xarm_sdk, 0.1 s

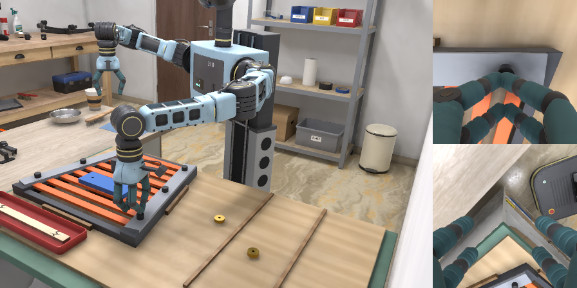R 400 -241 197, 0 0 -100, -94 34 0, 60, tips 19 -38 131, 19 38 131, -19 37 131, -19 -38 131. L 591 394 75, -1 2 -100, 80 60 0, 0, tips 19 1 129, 19 -8 131, -19 -5 130, -19 5 130. Base. Camera 914 1172 587, -54 -75 -38, -82 57 4
right.set_servo_cartesian([400.0, -241.3, 197.3, -179.9, 0.2, -109.8])
right.set_gripper_position(455)
right.move_thumb(18.8, -38.2, 131.5)
right.move_index(18.6, 37.8, 130.9)
right.move_middle(-18.6, 37.4, 131.4)
right.move_ring(-18.6, -37.7, 131.3)
left.set_servo_cartesian([591.3, 393.6, 75.2, 179.8, -0.9, 127.2])
left.set_gripper_position(0)
left.move_thumb(19.1, 1.1, 129.1)
left.move_index(18.6, -8.5, 131.0)
left.move_middle(-18.6, -5.0, 130.3)
left.move_ring(-18.6, 5.2, 130.4)
base.move(0.0, 0.0, 0.0)

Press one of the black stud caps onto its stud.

right.set_servo_cartesian([401.1, -239.9, 197.9, -179.9, 0.1, -109.9])
right.move_thumb(18.8, -38.4, 131.5)
right.move_index(18.6, 37.6, 131.6)
right.move_middle(-18.6, 37.8, 131.4)
right.move_ring(-18.6, -38.0, 131.3)
left.set_servo_cartesian([597.4, 387.5, 85.8, 179.9, -0.2, 127.3])
left.move_thumb(18.1, -11.9, 122.1)
left.move_index(18.6, 17.5, 116.0)
left.move_middle(-18.6, 17.0, 116.3)
left.move_ring(-18.6, -16.8, 116.4)
